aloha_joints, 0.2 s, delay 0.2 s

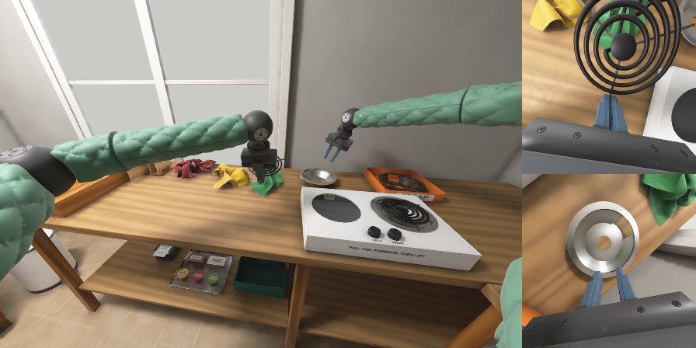R joints -40 123 28 85 -54 61 -123, 838 -591 129, 23 20 -95, 72 62 30, 26. L joints 97 15 -82 106 83 -90 -113, 677 -185 158, 27 -13 -95, -43 -90 0, 2. Torso joints 454. Base. Camera 150 -31 462, 85 -25 -46, -28 -96 0
[1.697, 0.254, -1.435, 1.857, 1.441, -1.568, -1.980, 0.02, -0.697, 2.143, 0.486, 1.492, -0.942, 1.063, -2.155, 0.23, 0.454, 0.000, 0.000, 0.000]

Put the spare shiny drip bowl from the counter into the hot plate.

[1.696, 0.254, -1.436, 1.860, 1.435, -1.565, -1.976, 0.00, -0.818, 2.208, 0.620, 1.480, -0.884, 1.103, -2.392, 0.23, 0.455, 0.000, 0.000, 0.000]
